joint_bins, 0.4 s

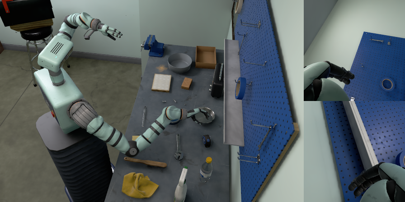R joints 26 38 3 91 4 -62 33, 592 -512 316, 42 -63 -66, 81 -6 58, 33, tips 12 17 104, 18 62 106, 4 63 105. L joints 100 62 -41 120 93 -50 30, 350 -22 694, 61 -53 -59, 3 76 -64, 81, tips 13 10 103, 18 -89 104, 3 -90 105. Torso joints 450. Camera -212 -1172 1537, 39 57 -73, 82 -57 -1

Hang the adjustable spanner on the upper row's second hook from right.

120 95 143 129 139 92 147 104 128 128 128 128 128 128 128 128 128 128 128 128 128 128 128 128 255 128 128 128 128 128 128 128 128 128 128
